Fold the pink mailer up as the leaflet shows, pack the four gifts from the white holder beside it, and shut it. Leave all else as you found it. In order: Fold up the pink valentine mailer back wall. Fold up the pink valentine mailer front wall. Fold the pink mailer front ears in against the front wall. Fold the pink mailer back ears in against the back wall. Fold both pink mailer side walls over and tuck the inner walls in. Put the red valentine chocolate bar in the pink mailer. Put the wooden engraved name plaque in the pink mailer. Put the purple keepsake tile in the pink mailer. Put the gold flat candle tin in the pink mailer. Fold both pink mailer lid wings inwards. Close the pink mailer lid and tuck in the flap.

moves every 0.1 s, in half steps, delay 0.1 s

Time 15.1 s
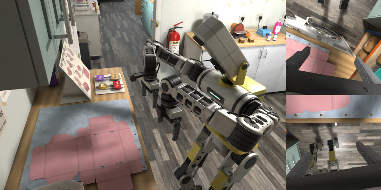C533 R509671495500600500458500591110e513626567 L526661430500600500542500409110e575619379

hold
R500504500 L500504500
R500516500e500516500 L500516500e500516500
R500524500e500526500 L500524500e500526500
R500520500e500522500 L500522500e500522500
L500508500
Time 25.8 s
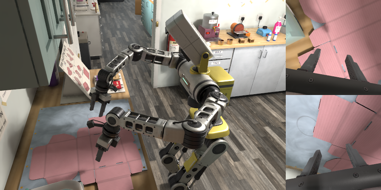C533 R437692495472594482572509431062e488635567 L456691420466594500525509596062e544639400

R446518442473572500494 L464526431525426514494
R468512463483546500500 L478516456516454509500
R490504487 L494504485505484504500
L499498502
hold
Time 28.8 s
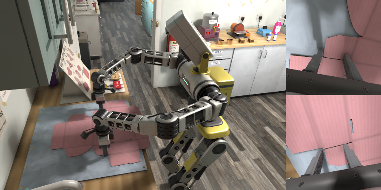C533 R440711526502600492521492403049e487644582 L456711448499600508480492598050e523646418

hold
R474500501497500500500 L481502486502498501500
R457498498496500499500 L464500481506498502500
R468500486 L469502494
R491502478 L484504511
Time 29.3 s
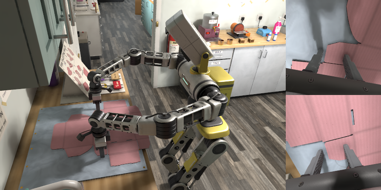C533 R434711526503599490520490403050e487646579 L451710446498599510479490597050e522647420

R500502483 L493504512
R500498490497498500500 L496500509504502501500
R499474492484498498500 L498476509516502505500
R501446486468500493500 L498448513530500507500
R506430475456500492500 L496430525543500510500
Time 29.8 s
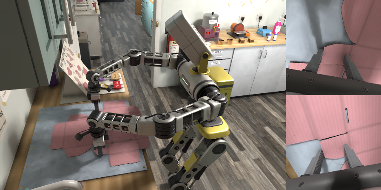C533 R434707523504599484520483404051e487646577 L450707447496599517479483596051e521647420

R507434470452500491500 L496434529550500510500
R502462494454498491500 L499462504546500509500
R495492526462500491500 L506494472537500508500
R491526536474500495500 L508526463526500505500
R495548524482500497500 L505548476518500503500
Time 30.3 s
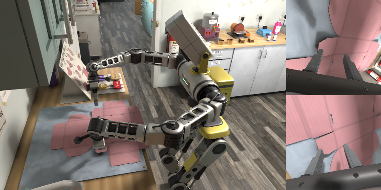C533 R434698524511585449518448417050e489649590 L450698447489585551482448583050e528650412

R500544497487500498500 L499546502513500502500
R505526476488500496495 L496526522510500503495
R506506469485500496500 L494508531515500504500
R505498474482500497480 L494498525519500504480
R506498479481500496500 L496498519519500504500
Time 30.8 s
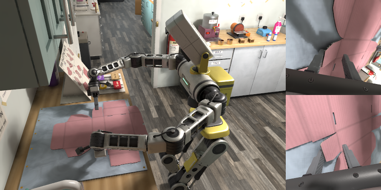C533 R434705521513577438516436425031e489657591 L450705449487577562484436575031e529657411

R504500488485500496482 L498500513515500504482
R499498494491500498500
R500500497497500500490 L500500503503500500490
hold
R500500500 L500502500500500500500
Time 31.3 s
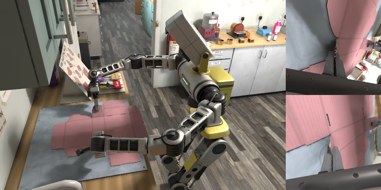C533 R435705519515571431515429431002e490660591 L449705452485571569485429569002e529660411

hold
hold
R504496501495500524500 L504496501495500524500
R510488503490500547500 L512490501490500547500
R518488503487500558500 L518490503487500558500
R518490503488494556500e538502573 L519492504486504555500
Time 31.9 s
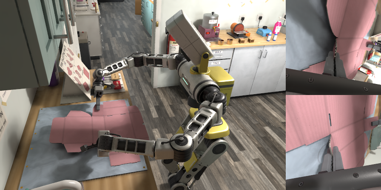C533 R437703519499569428530431434002e493660600 L451703452470568566501431572002e536661405

R522494507488468549500 L524496501488530549500
R528500513495438544500 L530502500486560542500
R525508516504424545500 L530508497480576540500
R518508516506424549500 L525510494475576544500
R512510514504428555500 L516512492474574551500
